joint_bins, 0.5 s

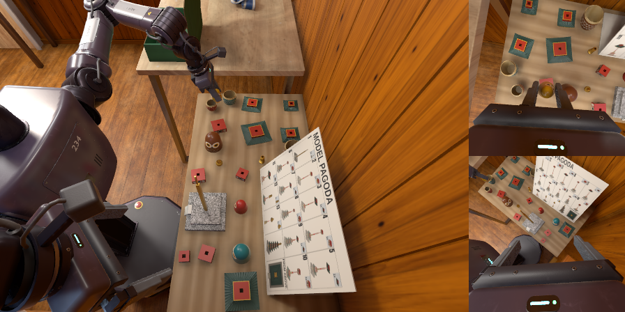R joints 16 141 30 113 -50 67 -61, 381 -182 467, 30 35 -89, 73 -68 -2, 110. L joints 35 105 -20 129 -78 5 -46, 404 401 192, 38 6 -92, 15 -99 0, 33. Torso joints 614. Base. Camera 528 -243 819, -5 52 -85, 100 9 -1

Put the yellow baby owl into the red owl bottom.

128 128 128 128 128 128 128 255 163 184 31 145 189 114 136 45 128 128 128 128
